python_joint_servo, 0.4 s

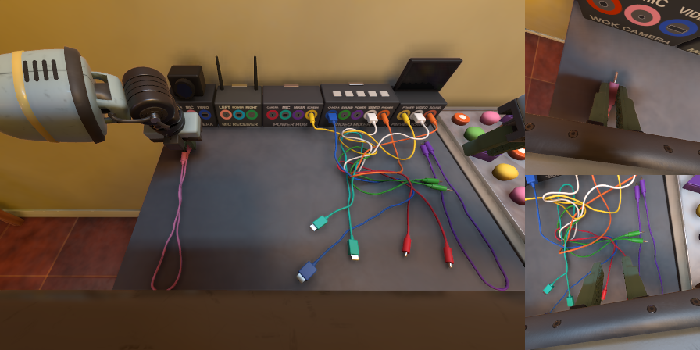R joints 151 79 -102 133 92 -89 53, 416 -346 183, 34 1 -94, 1 -100 0, 27. L joints 126 39 -110 103 -108 67 -107, 578 196 15, 35 2 -94, 5 -100 0, 11. Torso joints 388. Base. Head 0 55. Camera 193 0 429, 57 0 -82, 0 -100 0
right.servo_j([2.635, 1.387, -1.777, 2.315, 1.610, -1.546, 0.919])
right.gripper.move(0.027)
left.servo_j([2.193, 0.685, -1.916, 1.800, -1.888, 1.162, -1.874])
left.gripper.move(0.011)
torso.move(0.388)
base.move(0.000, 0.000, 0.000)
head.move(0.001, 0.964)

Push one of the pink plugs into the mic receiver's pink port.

right.servo_j([2.636, 1.388, -1.777, 2.316, 1.610, -1.547, 0.919])
left.servo_j([2.205, 0.691, -1.909, 1.816, -1.875, 1.174, -1.874])
left.gripper.move(0.000)
head.move(0.001, 0.963)
